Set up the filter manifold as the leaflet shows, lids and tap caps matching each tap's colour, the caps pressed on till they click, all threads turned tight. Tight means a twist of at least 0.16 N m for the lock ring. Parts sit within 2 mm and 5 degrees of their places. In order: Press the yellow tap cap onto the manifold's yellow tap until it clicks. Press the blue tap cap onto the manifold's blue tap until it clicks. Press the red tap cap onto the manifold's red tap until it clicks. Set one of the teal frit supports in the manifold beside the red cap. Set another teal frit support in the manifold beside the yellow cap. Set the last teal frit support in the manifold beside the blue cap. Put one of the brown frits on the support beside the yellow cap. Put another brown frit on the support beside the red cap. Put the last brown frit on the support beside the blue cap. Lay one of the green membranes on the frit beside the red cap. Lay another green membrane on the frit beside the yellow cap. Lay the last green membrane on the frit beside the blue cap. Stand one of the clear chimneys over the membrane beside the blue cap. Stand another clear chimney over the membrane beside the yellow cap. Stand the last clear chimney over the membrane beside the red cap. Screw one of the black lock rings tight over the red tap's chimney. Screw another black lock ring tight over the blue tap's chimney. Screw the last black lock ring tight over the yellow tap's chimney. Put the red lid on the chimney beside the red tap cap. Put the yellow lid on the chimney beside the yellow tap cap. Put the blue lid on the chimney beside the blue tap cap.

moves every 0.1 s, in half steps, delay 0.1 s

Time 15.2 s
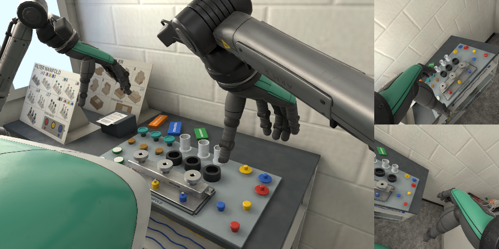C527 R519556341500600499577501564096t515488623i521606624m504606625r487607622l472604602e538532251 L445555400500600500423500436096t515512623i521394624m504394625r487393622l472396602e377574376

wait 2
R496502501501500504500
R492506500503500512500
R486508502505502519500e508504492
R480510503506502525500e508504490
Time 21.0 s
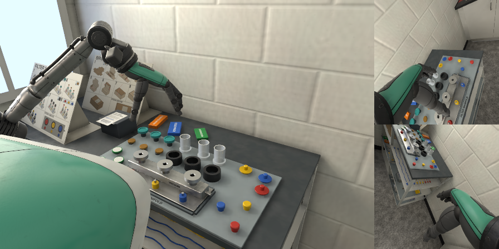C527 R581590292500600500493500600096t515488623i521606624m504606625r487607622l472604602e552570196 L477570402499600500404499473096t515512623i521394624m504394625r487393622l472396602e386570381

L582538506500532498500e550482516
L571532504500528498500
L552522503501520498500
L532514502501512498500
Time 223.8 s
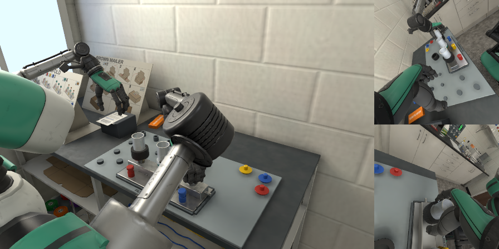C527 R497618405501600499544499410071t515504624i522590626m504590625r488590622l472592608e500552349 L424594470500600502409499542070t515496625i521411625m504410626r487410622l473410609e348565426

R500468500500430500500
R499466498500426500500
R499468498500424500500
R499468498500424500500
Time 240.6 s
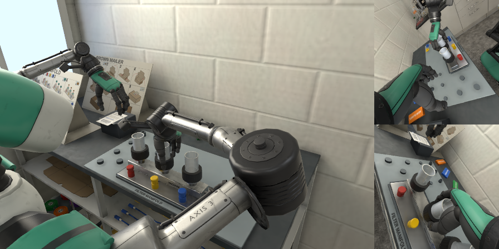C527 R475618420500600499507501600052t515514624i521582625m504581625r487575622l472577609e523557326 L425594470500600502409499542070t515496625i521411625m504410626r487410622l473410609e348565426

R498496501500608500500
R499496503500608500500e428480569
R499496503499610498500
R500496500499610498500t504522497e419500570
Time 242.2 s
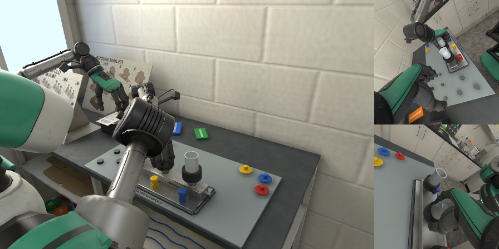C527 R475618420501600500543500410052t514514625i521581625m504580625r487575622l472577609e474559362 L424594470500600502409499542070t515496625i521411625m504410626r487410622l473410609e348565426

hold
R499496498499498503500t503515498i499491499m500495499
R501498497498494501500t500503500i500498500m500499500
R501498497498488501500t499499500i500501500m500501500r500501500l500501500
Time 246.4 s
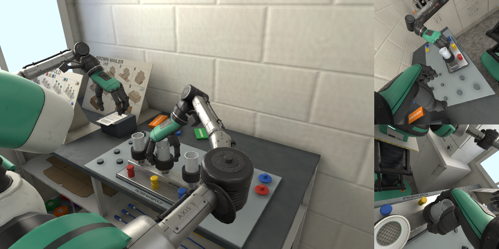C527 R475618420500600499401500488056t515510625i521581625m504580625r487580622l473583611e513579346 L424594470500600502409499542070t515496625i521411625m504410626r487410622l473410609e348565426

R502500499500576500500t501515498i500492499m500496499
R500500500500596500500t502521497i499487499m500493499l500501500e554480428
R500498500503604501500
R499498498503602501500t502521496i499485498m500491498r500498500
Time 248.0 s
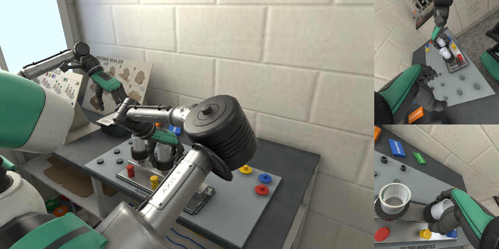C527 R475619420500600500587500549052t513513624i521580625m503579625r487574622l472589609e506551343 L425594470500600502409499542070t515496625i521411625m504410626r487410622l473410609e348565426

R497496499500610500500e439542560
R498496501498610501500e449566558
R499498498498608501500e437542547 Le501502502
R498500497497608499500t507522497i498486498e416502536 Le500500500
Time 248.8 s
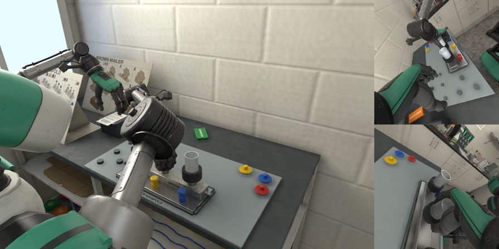C527 R475618420501600499556498417050t505514624i522580625m504579625r487574622l472589609e477559361 L424594470500600502409499542070t515496625i521411625m504410626r487410622l473410609e348566426

Rt521520497i498485498
hold
hold
Rt511514499i498489499m500495499
R504496502t502503500i500497500m500499500
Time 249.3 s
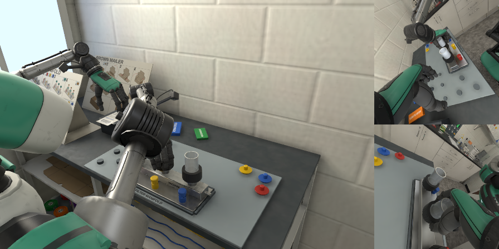C527 R475618420501600499544499410051t510514624i522581626m503579625r487574622l472589609e474559362 L424594470500600502409499542070t515496625i521411625m504410626r487410622l473410609e348565426

Rt499499500i500501500m500501500r500501500l500501500
Rt499499500i500501500m500501500r500502500l500502499
Rt500498500i500502500m501501500r500503500l500502499
Rt501498500i500502500m501501500r500503500l500503499
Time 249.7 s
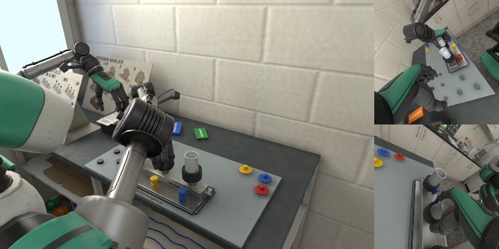C527 R475618420501600500543499410056t509512624i521583626m503582626r487575622l473589609e474559362 L424594470500600502409499542070t515496625i521411625m504410626r487410622l473410609e348565426

Rt503493500i500506500m501506500r500509500l500507498
Rt504492500i500507500m501509499r500514500
Rt504494500i500504500m500507499l500506498
Rt503498500m500503499l499503499
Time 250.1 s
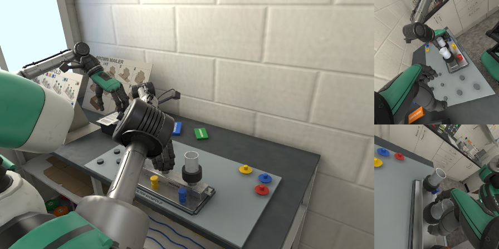C527 R475618420501600499543499410069t512505624i522589626m504589625r487586622l473593608e474559362 L425594470500600502409499542070t515496625i521411625m504410626r487410622l473410609e348565426

Rt502500500l499501500
Rm500499500l500498501
R499494498500492500500t501500500l500497501
R499484498500464500500l500497501e511472488
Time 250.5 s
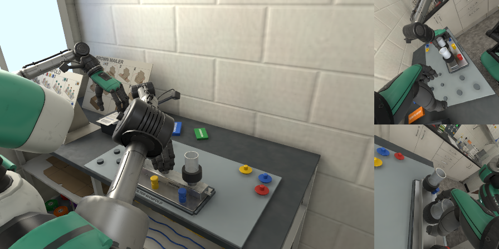C527 R475618420501600499543499410071t514504624i522589626m504590625r487590622l472594607e474559362 L424594470500600502409499542070t515496625i521411625m504410626r487410622l473410609e348565426

R500474500500440500500l500498501e529464479
R499468498498428501500e547472477
R499466498498424501500e559482474
R500468500500422500500e565492476
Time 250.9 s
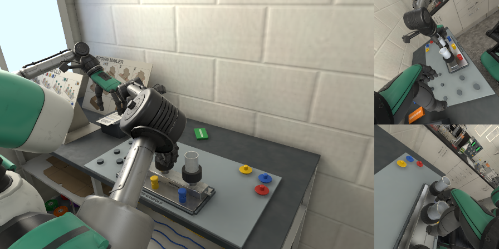C527 R475612420500600499578499437070t515504624i522589626m504589625r487590622l472592608e480553358 L424594470500600502409499542070t515496625i521411625m504410626r487410622l473410609e348565426

R500468500500424500500e569506475
R500466500502424499500e555484468
R500466500502424499500e543462456
R499466498500424500500e540458451
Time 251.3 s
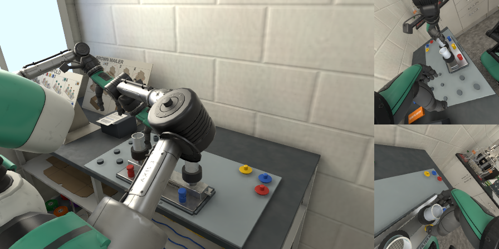C527 R475606421501600499599499490070t515504624i522589626m504589625r487590622l472592608e493552352 L425594470500600502409499542070t515496625i521411625m504410626r487410622l473410609e348565426

R501464497500430500500e544472453
R508460497500446500500e540482458
R523460495500464500500e535486461
R555468489500482500500e540492458
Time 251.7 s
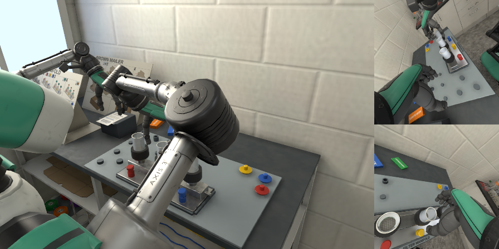C527 R476598420500600500594500535070t515504624i522589626m504589625r487590622l472592608e501545343 L424594470500600502409499542070t515496625i521411625m504410626r487410622l473410609e348565426

R585478484e549498450
R607494478e556508446
R615508477500500500500e556516443
R615522477e556526443
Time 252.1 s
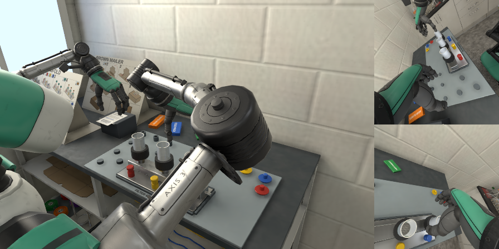C527 R494594416500600500592500540070t515504624i522589626m504589625r487590622l472592608e511544332 L424594470500600502409499542070t515496625i521411625m504410626r487410622l473410609e348565426

R614528478500498500500e553536450
R611534477e548536448
R610540476e540534451
R608546477499500498500e535536454
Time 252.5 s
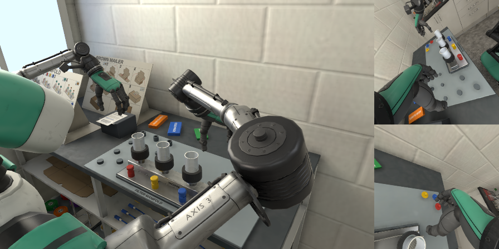C527 R519601412500600499591500541070t515504624i522589626m504589625r487590622l472592608e522551321 L424594470500600502409499542070t515496625i521411625m504410626r487410622l473410609e348565426

R605552479499498498500e529534460
R599562480e524532466
R588568482
R569570485
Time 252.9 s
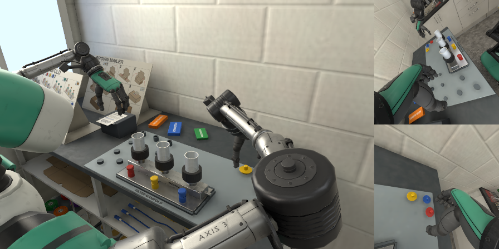C527 R540613407500600499591500542070t515504624i522589626m504589625r487590622l472592608e529558312 L425594470500600502409499542070t515496625i521411625m504410626r487410622l473410609e347564426

R547564489
R525548494
R508530497
R500512500500498500500
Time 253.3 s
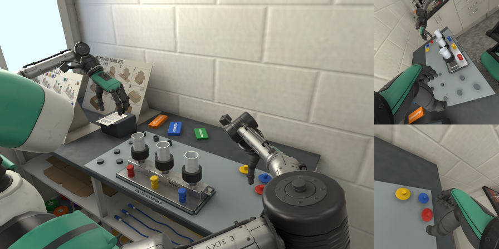C527 R549625405500600499591500542070t515504624i522589626m504589625r487590622l472592608e532565309 L425594470500600502409499542070t515496625i521411625m504410626r487410622l473410609e348564426

hold
hold
R498500501t500505500i499498499m500496500r500497500l500496501
R498504501t500511500i499492499m500490500r500491500l500491501
R498508501t500513500i500489500m500488500r500489500l500488500
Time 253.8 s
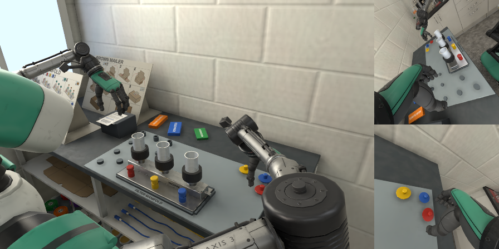C527 R549626405500600499590501543069t515505624i521589626m504589625r487590622l472591609e532566309 L425594470500600502409499542070t515496625i521411625m504410626r487410622l473410609e348564426

R498508501t500512500i500487500m500488500r500488500l500489500
R498508501t500510500i500488500m500488500r500488500l500490500
R500508500t500505500i500493500m500497500r500493500l500496500
R500510500t501503500i500498500m500499500r500494500l500495500
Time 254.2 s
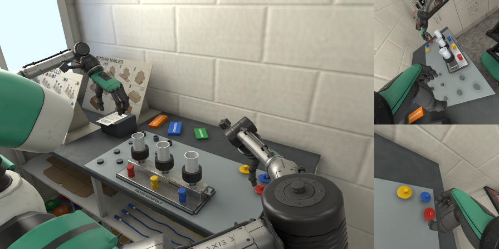C527 R549628406500600499590501543040t515519624i521574625m504574625r487575622l472576609e532566310 L424594470500600502409499542070t515496625i521411625m504410626r487410622l473410609e348564426

R500510500t500499500i500499500m500498500l500499500
R500510500t500503500i500497500m500496500r500497500l500497500
R500508500t500502500i500499500m501500500
R500508500t501511498i500495499m500499499
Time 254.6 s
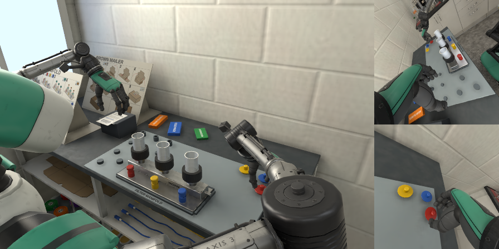C527 R549630406500600499590501543034t515522624i521571625m504570625r487570622l472572609e532567310 L425594470500600502409499542070t515496625i521411625m504410626r487410622l473410609e348564426

R499508498t500501500i500501500m500501500
R499508498t500506499i500496500m500497500
R500506500t499497501i500500501m500499501
R500504500t500503500i500498500
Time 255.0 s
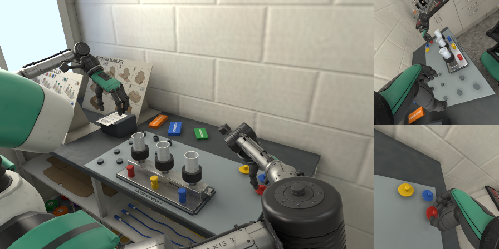C527 R549632406500600499590501543027t515527624i521569625m504570625r487569622l472571609e532568310 L424594470500600502409499542070t515496625i521411625m504410626r487410622l473410609e348564426

R500504500t500497501i500501500m500499500e499494498
Rm500499500
hold
hold
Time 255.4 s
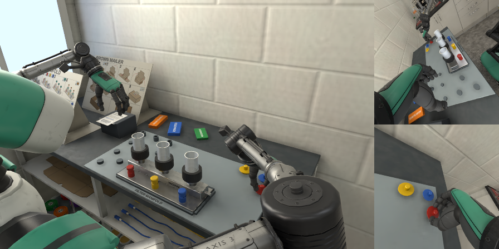C527 R549633406500600499590501543027t515527624i521568625m504568625r487569622l472571609e532568311 L424594470500600502409499542070t515496625i521411625m504410626r487410622l473410609e348565426

hold
Rt500503500i500498500m500497500r500496500l500497500
Rt500505500i500496500m500495500r500494500l500495500
Rt500505500i500496500m500495500r500494500l500495500
Rt500505500i500495500m500495500r500494500l500495500
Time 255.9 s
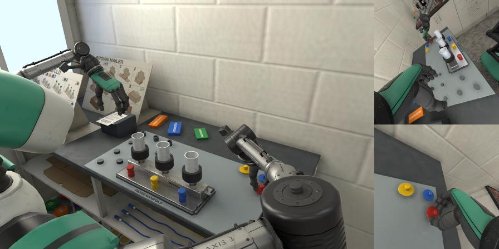C527 R549633406500600499590501543023t515528625i521567625m504566625r487565622l472568609e532568311 L424594470500600502409499542070t515496625i521411625m504410626r487410622l473410609e348565426

Rt500504500i500495500m500495500r500494500l500494500
Rt500505500i500495500m500495500r500494500l500494500
Rt500505500i500495500m500495500r500494500l500494500
Rt500505500i500495500m500495500r500494500l501494500
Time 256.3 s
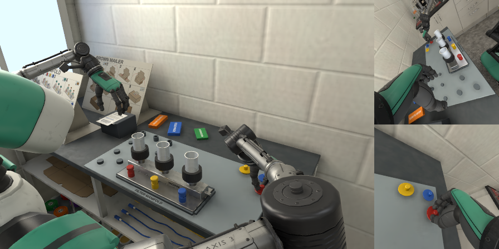C527 R549633406500600499590501543012t515533625i521561625m504560625r487558622l472561609e532568311 L424594470500600502409499542070t515496625i521411625m504410626r487410622l473410609e348565426

Rt499500500i500495500m500497500r500495499l501494500
Rt500504498i500499499m500499499r500498499l500497500
Rt500509497i500498498m500498498
Rt501514495i500496498m500498498
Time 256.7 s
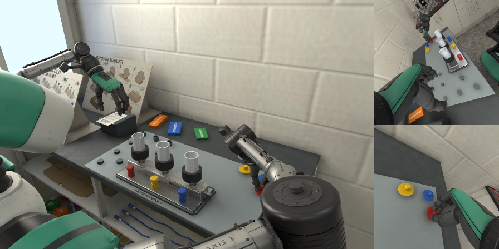C527 R549633406500600499590501543008t515534625i521557626m504557626r487552621l473555609e532568311 L424594470500600502409499542070t515496625i521411625m504410626r487410622l473410609e348565426

R499496498t501512496m500497498
R497482499t501510497i499494498m500496498
R494464502502498499500m500495498
R478440507502492499500
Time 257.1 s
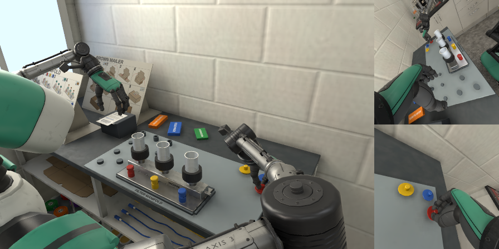C527 R549632406500600499590501543005t516538624i521558625m504558625r487552621l472555609e532567310 L425594470500600502409499542070t515496625i521411625m504410626r487410622l473410609e348565426

R460422511500488500500t500507498i500495499
R435420520500486500500t500506498i500496499m501497499e488466510
R418428523500486500500e482460521
R407438528498484501500
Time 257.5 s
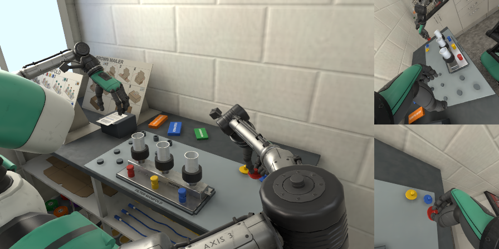C527 R541617408500600500587500549006t515537624i521558625m504558625r487552621l472555609e530562310 L425594470500600502409499542070t515496625i521411625m504410626r487410622l473410609e348565426

R402442531500484500500
R399456531500484500500
R397458532500486500500e469472545
R395462533498486501500t501508497m500496498e465470546
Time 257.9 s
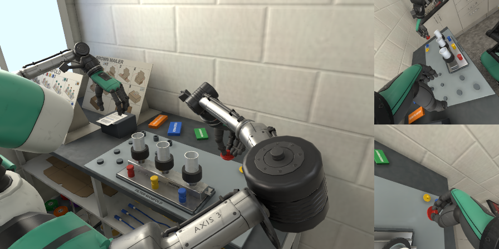C527 R520606415501600500581500559006t515537624i521558625m504558625r487552621l472555609e526556317 L424594470500600502409499542070t515496625i521411625m504410626r487410622l473410609e348565426

R393466532498484501500i500495498e463474547
R393468532501484502500t501509497e461476546
R393472532501486502500m500496498
R393476532500486500500
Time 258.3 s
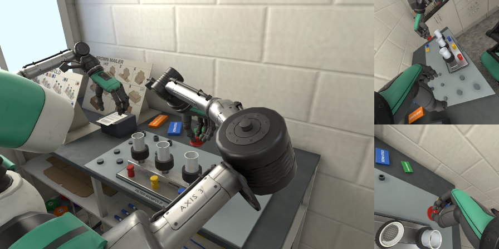C527 R497598422500600499574500568005t516537624i521557625m504558625r487552621l472555609e518550328 L424594470500600502409499542070t515496625i521411625m504410626r487410622l473410609e348565426

R392478535500484500500
R391482533501484502500e446488549
R393486532501484502500e440488547
R397492532500486500500
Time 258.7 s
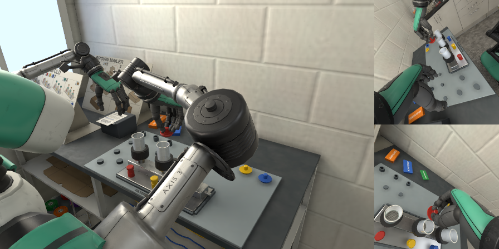C527 R474594429500600499566501575005t516537624i522557625m504557625r487552621l472555609e507547339 L425594470500600502409499542070t515496625i521411625m504410626r487410622l473410609e348565426

R407498528500488500500
R432506519502490499500
R460510511503494501500
R483508506501496502500
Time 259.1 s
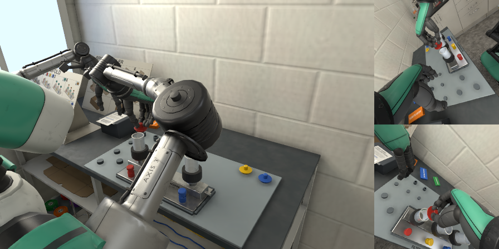C527 R455593435501600499559500581005t516537624i522557625m504557625r487552621l472555609e495547348 L424594470500600502409499542070t515496625i521411625m504410626r487410622l473410609e348565426

hold
hold
hold
R500506496
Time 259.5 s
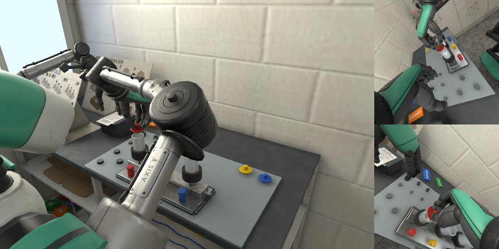C527 R453595436500600499557501582005t516537624i522557625m504557625r487552621l472555609e494548349 L425594470500600502409499542070t515496625i521411625m504410626r487410622l473410609e348565426

R498514494502500499500
R500518496
R499518498
R500516500
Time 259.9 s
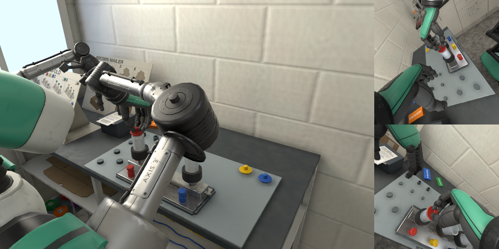C527 R453597435501600500557500582005t516537624i522557625m504557625r487552621l472555609e495548349 L424594470500600502409499542070t515496625i521411625m504410626r487410622l473410609e348565426

R500514500e500500500
Re497496499
hold
Ri499494498m501495498
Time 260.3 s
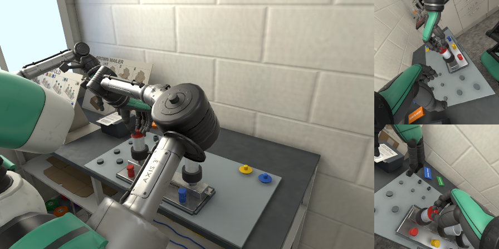C527 R453600435501600500557500582005t516537624i522557625m504557625r487552621l472555609e495549349 L424594470500600502409499542070t515496625i521411625m504410626r487410622l473410609e348565426

hold
Rt500507499i499496499m501496499
Rt500502500i500499500m500499500
Rt500500499i500501500m499501500
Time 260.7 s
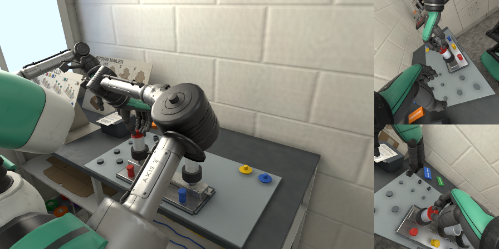C527 R453600435501600500557500582005t516537624i521557625m504557625r487552621l472555609e495549349 L424594470500600502409499542070t515496625i521411625m504410626r487410622l473410609e348565426

Rt500499499i500501499m499501499r500502500l500502500
Rt500498499i500502499m500502499r500503500l500503500
Rt500498500i500503500m500503500r500504500l500504500
Rt500494500i500507500m500507500r500508500l500506500
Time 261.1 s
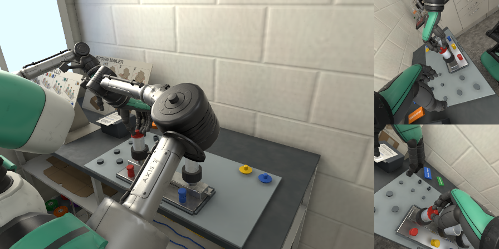C527 R453600435501600500557500582010t515535623i521559624m503559625r487555621l472557609e495549349 L424594470500600502409499542070t515496625i521411625m504410626r487410622l473410609e348565426

Rt500492501i500508501m500508501r500513500l500513500
Rt500492501
Rr500507500
hold
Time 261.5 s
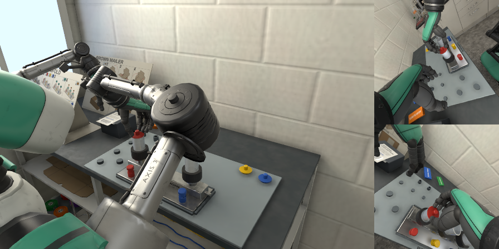C527 R453600435501600500557500582026t515527624i521567625m503567626r487567621l472569610e495549349 L424594470500600502409499542070t515496625i521411625m504410626r487410622l473410609e348565426

Ri500501500
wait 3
R500498500
R500494500
R499480498
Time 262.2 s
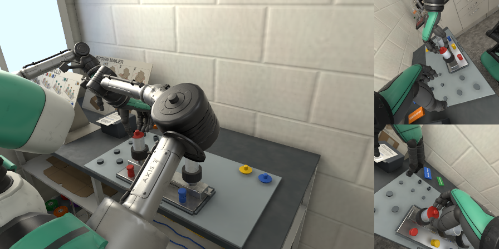C527 R453600435501600500557500582028t515525625i521568625m503568626r487568621l472570609e495549349 L424594470500600502409499542070t515496625i521411625m504410626r487410622l473410609e348565426

R503468498
R522472498
R546484497
R578498496
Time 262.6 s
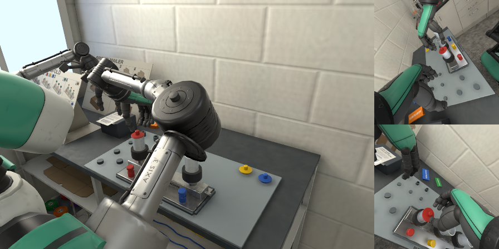C527 R455595435501600500557500582028t515525625i521568625m503568626r487568621l472570609e496547348 L424594470500600502409499542070t515496625i521411625m504410626r487410622l473410609e348565426

R603510494e557508464
R616520493e563514458
R619524493e559518458
R619530494
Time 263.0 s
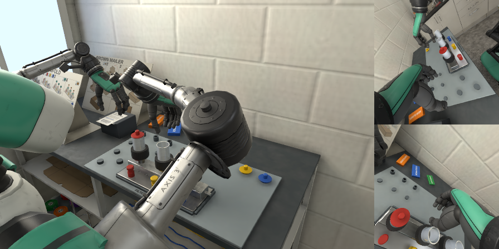C527 R477597434501600500557500582028t515525625i521568625m503568626r487568621l472570609e507549341 L425594470500600502409499542070t515496625i521411625m504410626r487410622l473410609e348565426

R619532494
R617534495
R617538495
R616540493e534528467
